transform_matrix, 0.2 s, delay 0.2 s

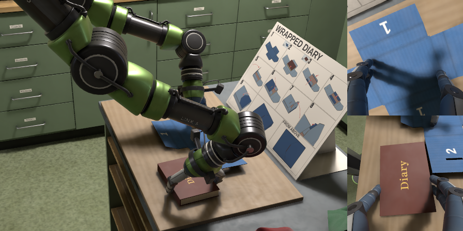R 522 -222 34, -5 49 -87, 99 12 1, 98, tips 0 -57 146, 12 58 147, -12 58 147. L 621 28 28, 19 -6 -98, -39 -92 -1, 126, tips 0 76 145, 12 -74 147, -12 -75 147. Base. Camera 214 -1104 799, 24 82 -52, 96 -26 3
right matrix: -0.112 0.992 -0.052 0.522 0.865 0.123 0.487 -0.222 0.490 0.009 -0.872 0.034; gripper: 0.098; thumb: 0.000 -0.057 0.146; index: 0.012 0.058 0.147; middle: -0.012 0.058 0.147
left matrix: 0.900 -0.393 0.186 0.621 -0.388 -0.919 -0.063 0.028 0.196 -0.015 -0.981 0.028; gripper: 0.126; thumb: 0.000 0.076 0.145; index: 0.012 -0.074 0.147; middle: -0.012 -0.075 0.147
base: 0.000 0.000 0.000

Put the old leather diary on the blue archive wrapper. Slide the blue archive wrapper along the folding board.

right matrix: -0.150 0.987 0.065 0.552 0.830 0.090 0.551 -0.228 0.538 0.136 -0.832 0.058; gripper: 0.083; thumb: 0.000 -0.025 0.144; index: 0.012 0.032 0.147; middle: -0.012 0.032 0.147
left matrix: 0.900 -0.394 0.183 0.621 -0.388 -0.919 -0.073 0.028 0.197 -0.005 -0.980 0.027; thumb: 0.000 0.075 0.145; middle: -0.012 -0.071 0.148
